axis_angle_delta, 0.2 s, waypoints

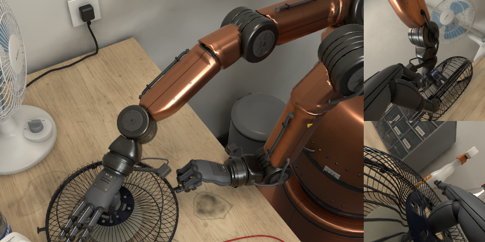R 777 -30 49, 37 22 -91, 78 45 42, 81, tips 12 -7 104, 22 121 81, 4 129 85, -14 122 82. L 602 -36 54, 82 -23 -53, -51 14 -85, 6, tips 13 -16 104, 17 -35 53, 4 -34 54, -9 -31 49. Camera 842 399 843, -33 -56 -76, -86 51 0

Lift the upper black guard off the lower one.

right position: 0.3 0.2 -2.1; rotation: 0.20 -0.79 0.57 0.9; thumb: 0.1 -0.4 -0.1; index: 0.1 0.0 -0.1; middle: 0.0 -0.1 0.0; ring: 0.0 -0.1 0.1
left position: 0.3 0.0 0.5; rotation: 0.34 -0.94 0.02 0.3; gripper: 0.5; thumb: 0.0 0.0 0.0; index: 0.0 0.1 0.0; middle: 0.0 0.0 0.0; ring: 0.0 0.1 0.1
